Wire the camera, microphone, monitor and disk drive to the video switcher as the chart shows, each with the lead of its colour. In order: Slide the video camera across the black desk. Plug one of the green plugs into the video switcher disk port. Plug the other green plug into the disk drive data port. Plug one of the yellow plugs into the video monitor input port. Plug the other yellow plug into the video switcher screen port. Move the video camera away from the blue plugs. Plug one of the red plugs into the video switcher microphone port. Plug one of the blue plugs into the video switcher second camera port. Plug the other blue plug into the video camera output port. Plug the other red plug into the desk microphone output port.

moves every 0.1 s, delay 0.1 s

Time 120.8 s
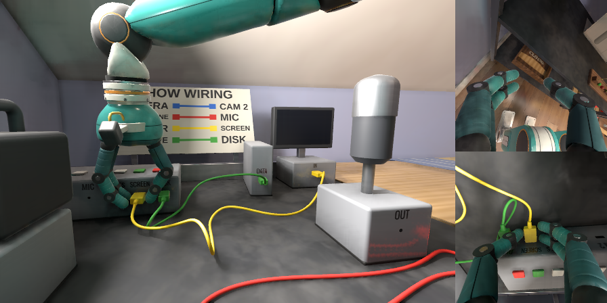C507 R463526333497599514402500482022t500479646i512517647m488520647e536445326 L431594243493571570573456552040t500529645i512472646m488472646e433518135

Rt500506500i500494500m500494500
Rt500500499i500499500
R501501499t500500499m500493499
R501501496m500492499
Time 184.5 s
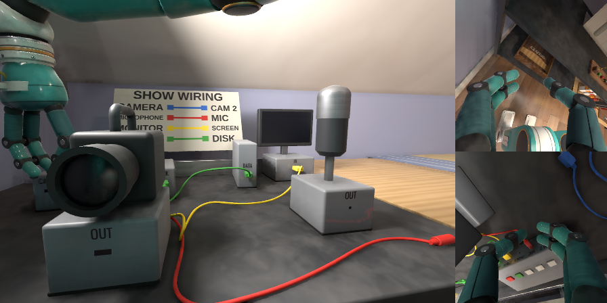C507 R431513329504600507405502532016t500484643i512518646m488517645e502454311 L431594243493571570573456552040t500529645i512472646m488472646e433517135

R500503501499545500500t500495502
R500504501499547499500m500505502
R500503500499548500500m500502501
R500504500499548500500e496503496
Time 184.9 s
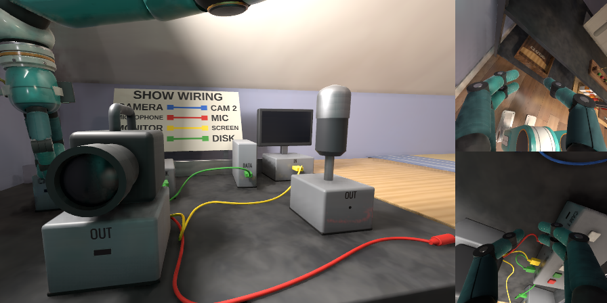C507 R431514330509600501446504584023t500480645i512520646m488520646e498456308 L431594243493571570573456552040t500529645i512472646m488472646e433518135

R500503501499548500500e497502497
R500503501499547500500
R501503501499546501500
R503503501499544501500e511497509
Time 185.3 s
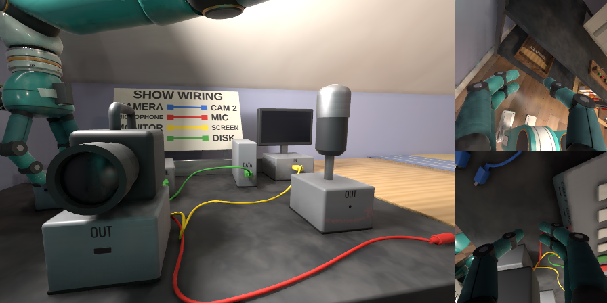C507 R431516330507600494513505599024t500479645i512520646m488520646e497457307 L431594243493571570573456552040t500529645i512472646m488472646e433517135

R506503501498543501500
R507503501499540501500
R508504500499536501500
R507503500499531501500
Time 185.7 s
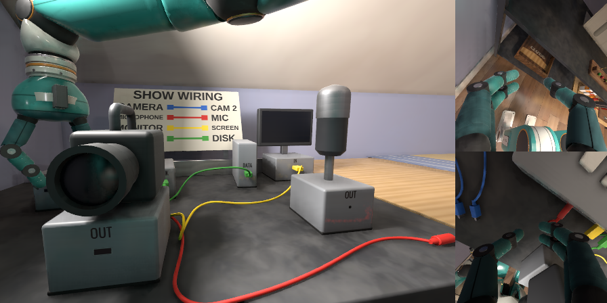C507 R433517330502600491568506573024t500479645i512520646m488520646e503456312 L431594243493571570573456552040t500529645i512472646m488472646e433517135

R506503500499527501500
R505503499499521501500e513496508
R504502499500512501500
R501500499500504500500
